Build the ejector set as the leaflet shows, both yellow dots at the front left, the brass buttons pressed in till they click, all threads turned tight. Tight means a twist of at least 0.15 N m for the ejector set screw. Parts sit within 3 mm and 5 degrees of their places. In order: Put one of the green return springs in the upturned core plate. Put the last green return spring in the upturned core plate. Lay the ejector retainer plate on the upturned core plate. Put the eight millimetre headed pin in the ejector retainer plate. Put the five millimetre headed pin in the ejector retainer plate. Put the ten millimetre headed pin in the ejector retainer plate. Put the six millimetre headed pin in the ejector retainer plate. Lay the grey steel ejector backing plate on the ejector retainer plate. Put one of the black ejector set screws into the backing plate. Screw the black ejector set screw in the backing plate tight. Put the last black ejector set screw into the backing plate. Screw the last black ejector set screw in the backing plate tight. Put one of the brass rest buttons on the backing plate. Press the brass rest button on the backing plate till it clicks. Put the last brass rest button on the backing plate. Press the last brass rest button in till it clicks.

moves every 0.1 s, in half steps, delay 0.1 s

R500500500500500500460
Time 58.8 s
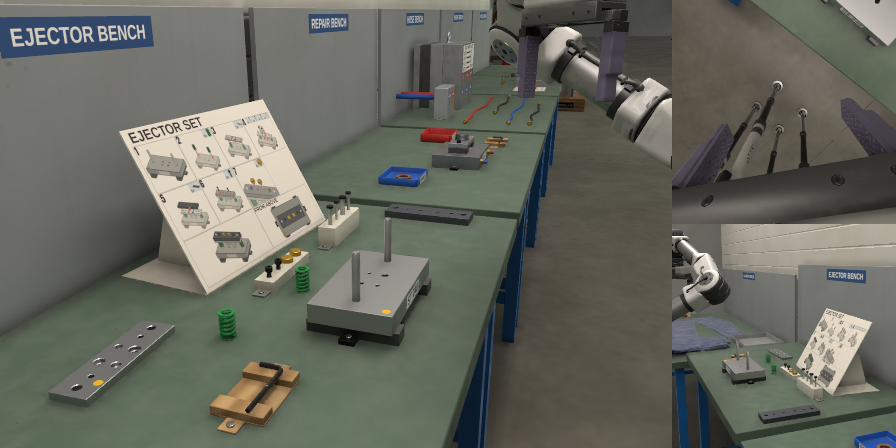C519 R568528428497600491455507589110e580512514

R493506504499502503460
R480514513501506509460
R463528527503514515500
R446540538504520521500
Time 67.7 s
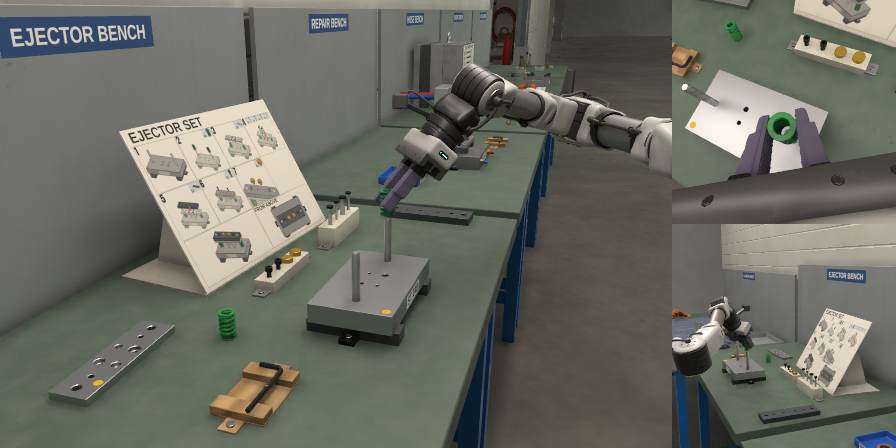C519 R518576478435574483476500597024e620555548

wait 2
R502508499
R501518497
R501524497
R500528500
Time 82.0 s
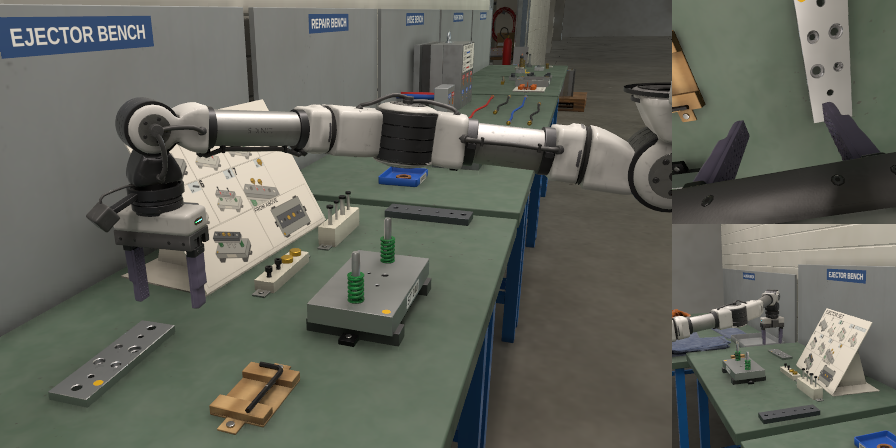C519 R444593429500600500405500531076e523545466

B520528500
B515521500
B510514500
R503498501
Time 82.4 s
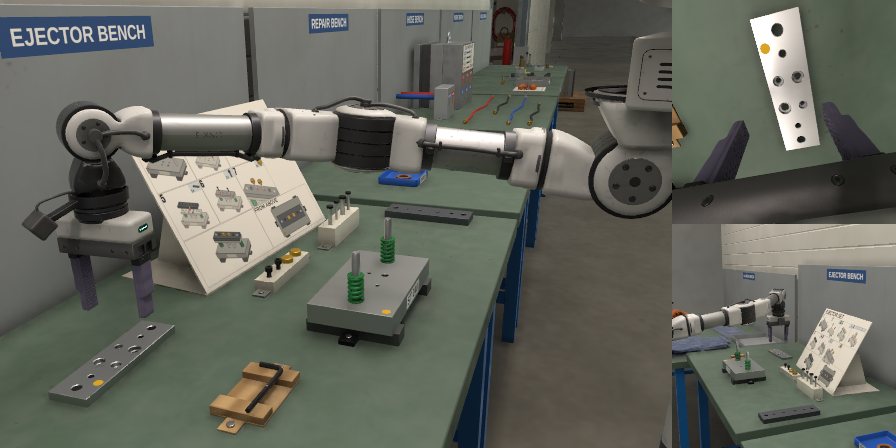C519 R428593423500600500405500531076e509545461

hold
hold
hold
hold
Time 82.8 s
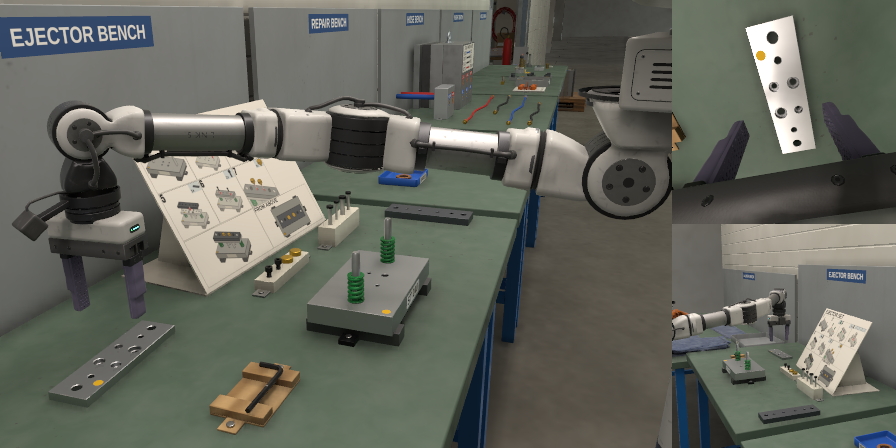C519 R426593423500600500405500531076e508545461

hold
hold
R503504505
R507510507
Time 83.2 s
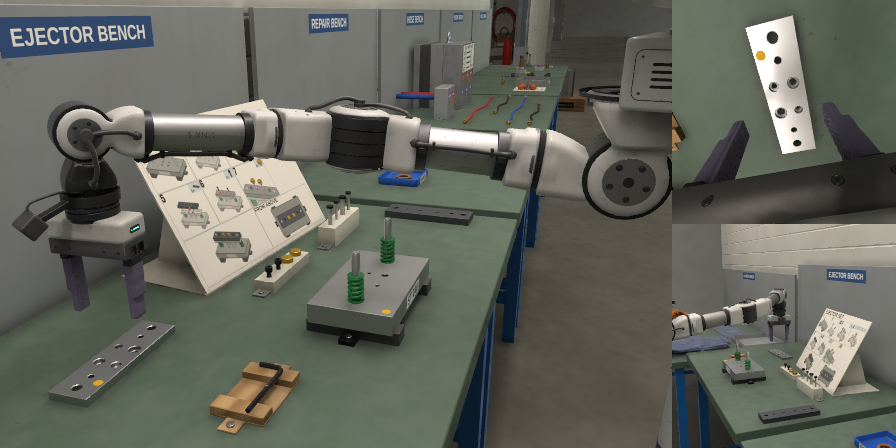C519 R426593423500600500405500531076e508545461

R506514506
R502514503
R500510500
hold
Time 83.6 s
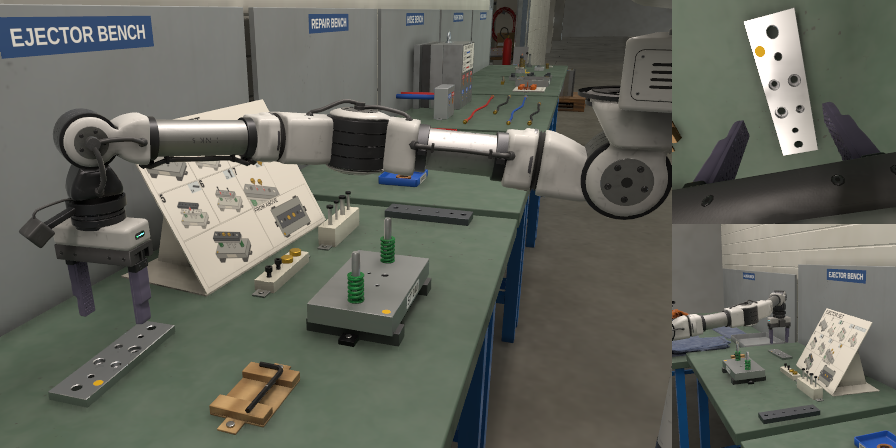C519 R427595424500600500405500531076e508546463

hold
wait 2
R498510501
R496524501
R494540499500502500500
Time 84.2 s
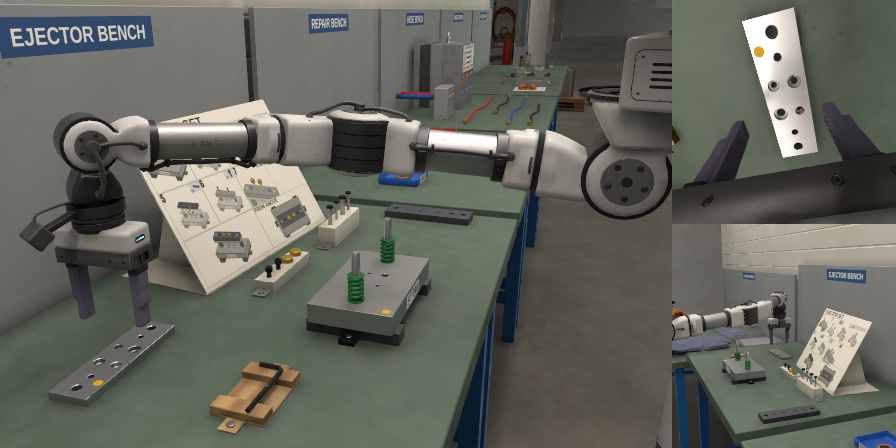C519 R427596424500600500405500531076e508547463

R494548499
R497552499
R497550499
R500540500
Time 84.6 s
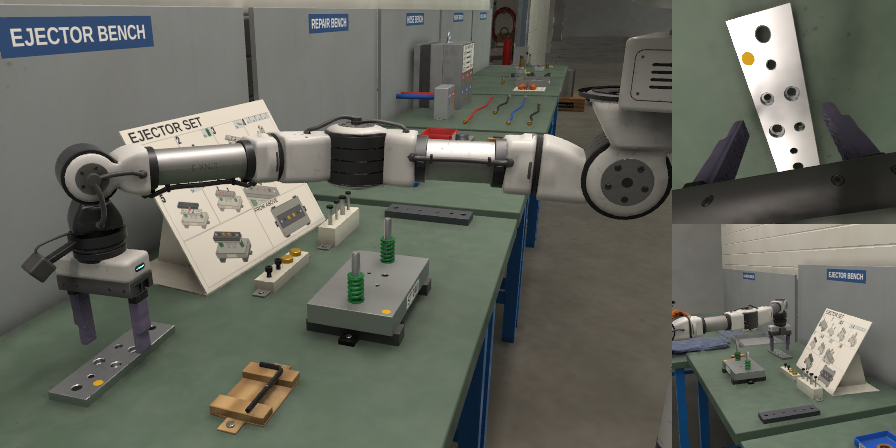C519 R426607424500600500405500531076e508551463

R500526500
R500512500
hold
hold
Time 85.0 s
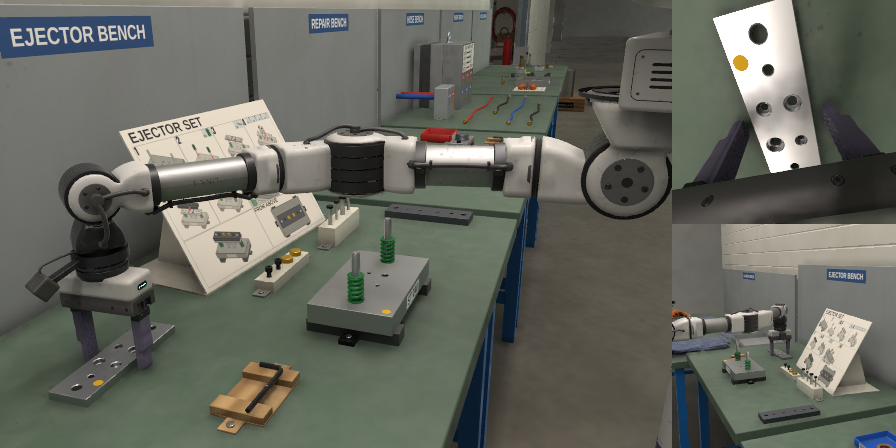C519 R426612424500600500405500531076e508554463

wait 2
R500500500500500500460
R500500500500500500460
R500500500500500500460
hold
R500500500500500500460
R500500500500500500460
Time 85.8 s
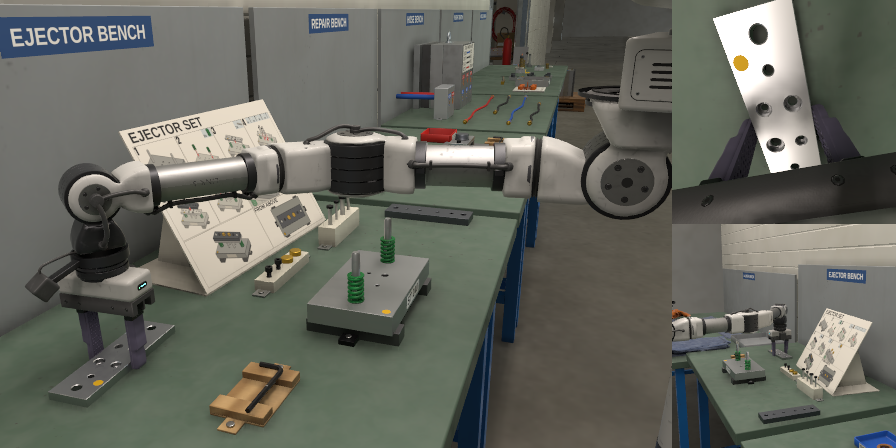C519 R426612424500600500405500531056e508554463

R500500500500500500490
R500500500500500500490
R500490500500500500490
R501474502
R515454509
R539438522
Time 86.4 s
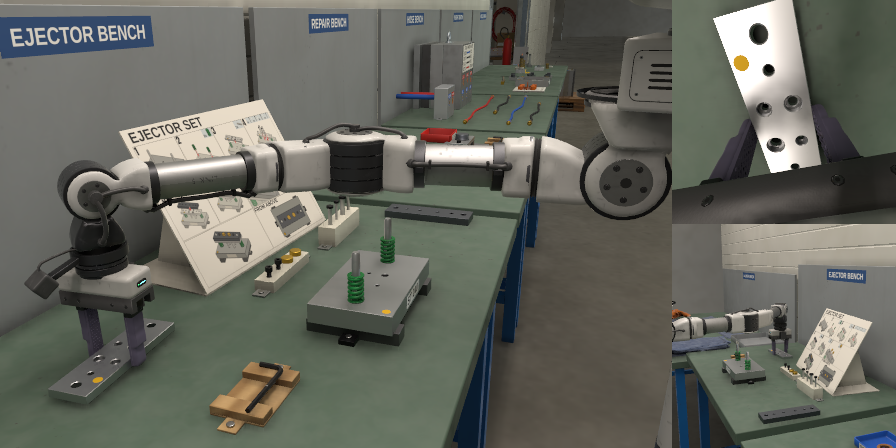C519 R426610424500600500405500531056e508554463

R561430539
R581438550500502500500
R590446553
R594452556500502500500
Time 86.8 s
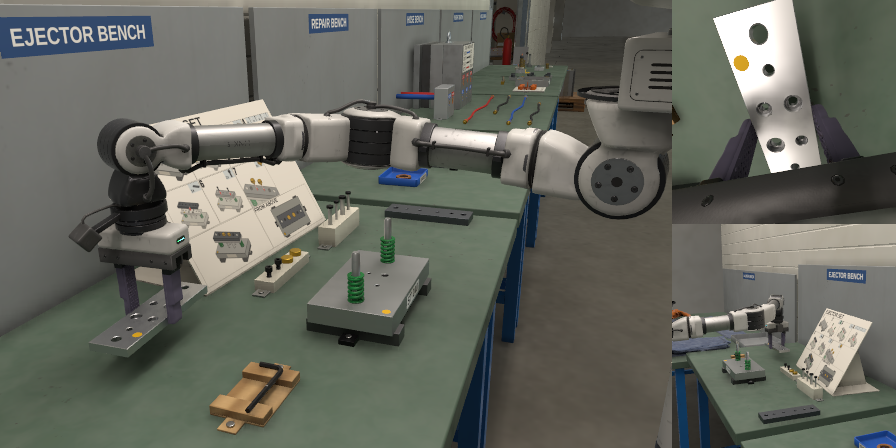C519 R437600431500600500405500532056e514548480

R594450556500504500500
R594450556
R593450554e564490575
R593452554500502500500e573472572
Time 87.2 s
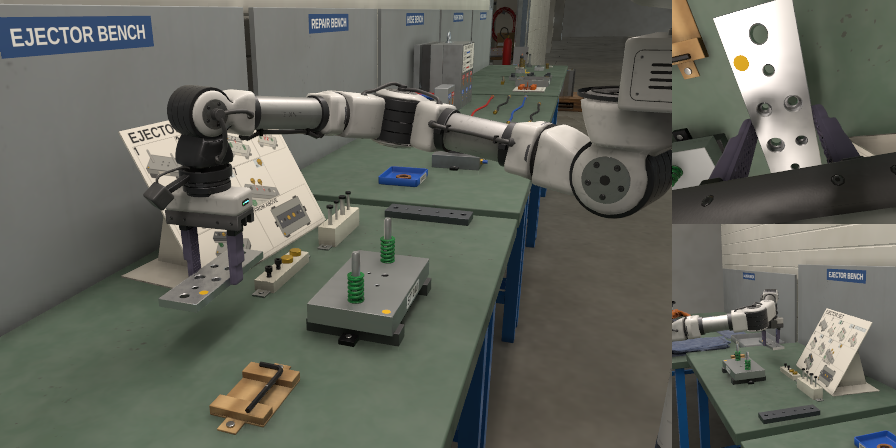C519 R459590443500600500406500534056e526544500

R594452556e582450566
R594450556502502499500e586454561
R589452552e580474553
R581458547500502500500e583462543
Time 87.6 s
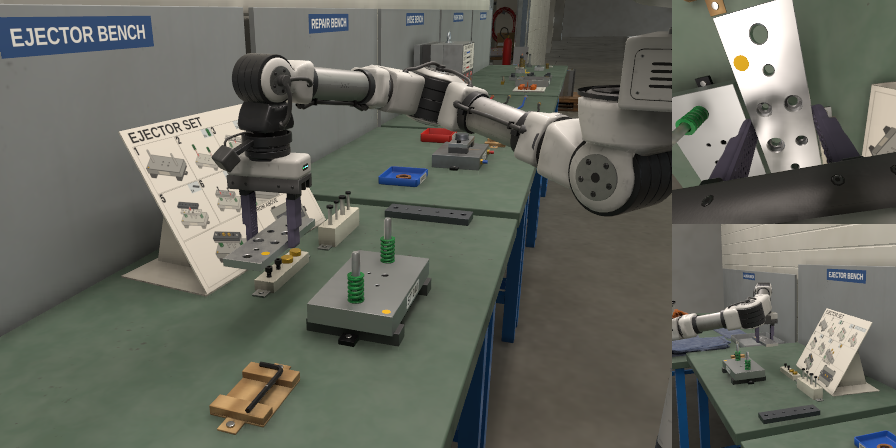C519 R479581455500600500406500535056e543537514

R564466539e575452530
R546472527500502500500e555464519
R526482514e531484511
R511490505e512494504
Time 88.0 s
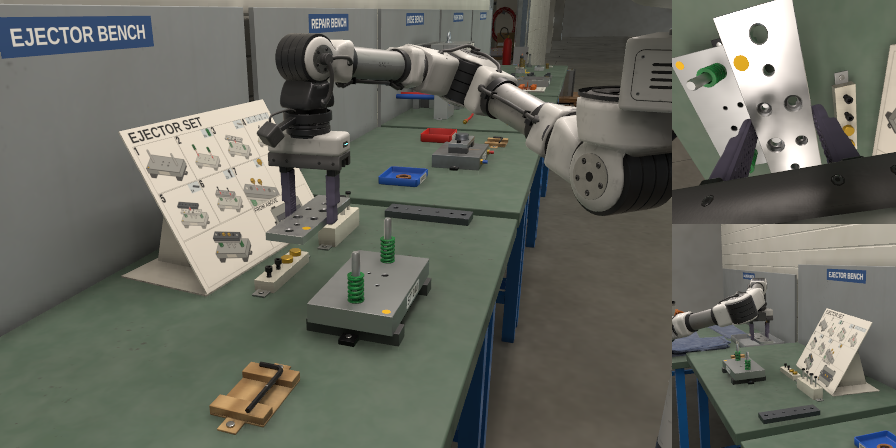C519 R491576462500600500407500536056e558530521

Re503496501
R500492500
hold
hold
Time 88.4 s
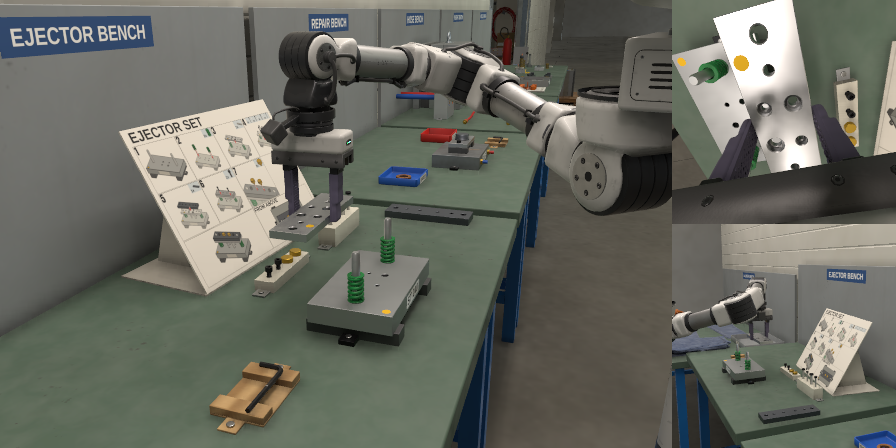C519 R491576462500600500407500536056e559530522

hold
R516494499
R534496497
R552496495
R565498493499500498500
